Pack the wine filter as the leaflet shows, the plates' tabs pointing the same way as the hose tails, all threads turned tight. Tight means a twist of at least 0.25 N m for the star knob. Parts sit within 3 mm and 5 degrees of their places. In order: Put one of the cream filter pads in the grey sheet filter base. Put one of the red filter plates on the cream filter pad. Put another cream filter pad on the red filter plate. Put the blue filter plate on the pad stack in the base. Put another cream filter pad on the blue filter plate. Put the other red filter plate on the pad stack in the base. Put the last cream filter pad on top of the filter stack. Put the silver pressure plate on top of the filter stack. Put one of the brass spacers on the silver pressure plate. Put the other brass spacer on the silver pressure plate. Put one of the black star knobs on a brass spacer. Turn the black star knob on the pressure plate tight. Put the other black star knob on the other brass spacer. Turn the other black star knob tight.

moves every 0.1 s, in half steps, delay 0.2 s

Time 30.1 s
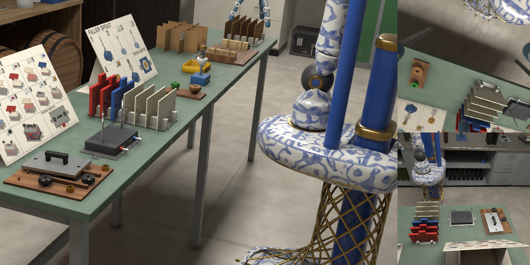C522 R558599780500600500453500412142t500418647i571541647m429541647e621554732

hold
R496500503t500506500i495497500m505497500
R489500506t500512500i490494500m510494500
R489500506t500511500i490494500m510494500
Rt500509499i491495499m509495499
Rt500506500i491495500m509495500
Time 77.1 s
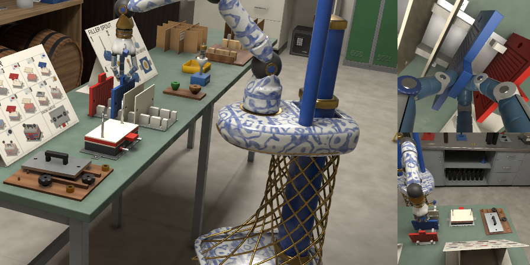C522 R442656759499600500406500533004t500484646i503505645m493505643e520572753

R503416488501500505500
R509426473505500515500
R515458453510500525500
R519484441512500531500
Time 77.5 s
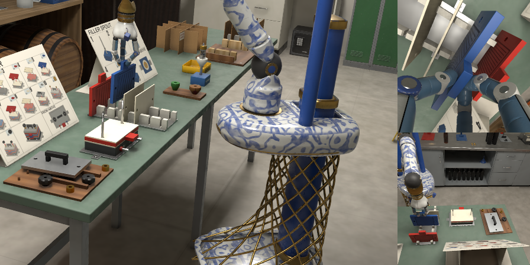C522 R443640756493600501406493533004t500484646i503505645m493505643e528567752

R520496437512500533500
R519502439512500533500
R519504439512498533500
R520504437512498533500
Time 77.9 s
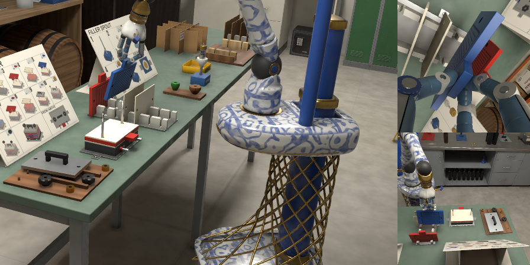C522 R446639743469594511411467532004t500484646i503505645m493505643e544560749

R521504438512500533500
R521506438512500533500
R520506437512498533500
R520510437512500533500
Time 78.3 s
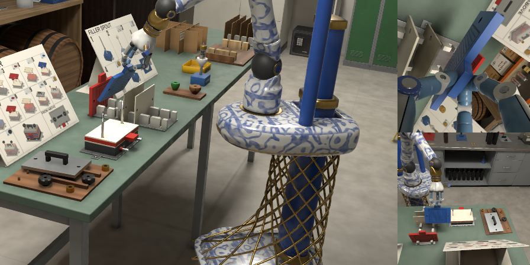C522 R450640730446582519423442527004t500484645i503505645m493505643e553557746

R519512439512500533500
R518512440514500534500
R518514440513500536500e515520429
R518514440513500536500
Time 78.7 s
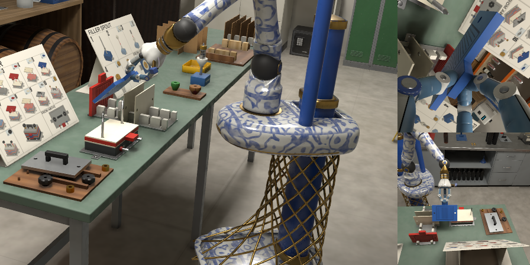C522 R454642717427563526440422520004t500484645i503505645m493505643e557559737

R519516439513500536500
R516516439511500535500
R516516439511500535500
R517518442513500536500
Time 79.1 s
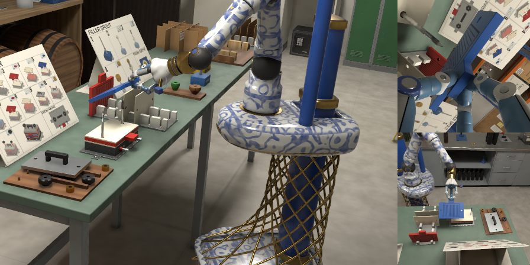C522 R457645703413539531463408512004t500484645i503505645m493505643e561566720

R517520442513500536500
R514518443512500533500
R514520446513498532500
R511524460510498525500
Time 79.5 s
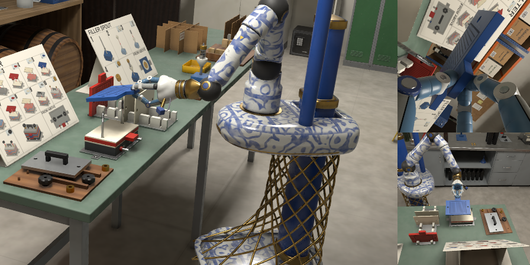C522 R461648690407512534488401503004t500484645i503506645m493505643e564581701

R505526480
R500520496501500505500
R500508500
hold
